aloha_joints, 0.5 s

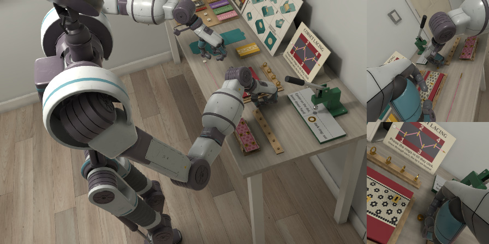R joints 35 0 -45 87 -10 -81 49, 661 139 8, 0 -1 -100, 100 -6 0, 0, tips 24 47 132, 28 67 135, 9 54 88. L joints 13 74 -18 121 73 -49 -6, 511 354 168, 0 0 -100, -77 64 0, 11, tips 24 -36 134, 26 -80 135, 9 -55 92. Torso joints 557. Base. Camera 189 -1028 1293, 6 69 -72, 95 -26 -17
[0.220, 1.296, -0.311, 2.119, 1.268, -0.858, -0.106, 0.09, 0.024, -0.036, 0.134, 0.026, -0.080, 0.135, 0.009, -0.055, 0.092, 0.605, -0.001, -0.787, 1.526, -0.174, -1.410, 0.850, 0.00, 0.024, 0.047, 0.132, 0.028, 0.067, 0.135, 0.009, 0.054, 0.088, 0.557, 0.000, 0.000, 0.000]

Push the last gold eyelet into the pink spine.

[0.269, 1.229, -0.343, 2.111, 1.193, -0.907, -0.052, 0.09, 0.024, -0.036, 0.134, 0.026, -0.080, 0.135, 0.009, -0.055, 0.092, 0.613, -0.003, -0.778, 1.554, -0.166, -1.444, 0.835, 0.00, 0.024, 0.045, 0.133, 0.027, 0.071, 0.135, 0.009, 0.054, 0.092, 0.557, 0.000, 0.000, 0.000]
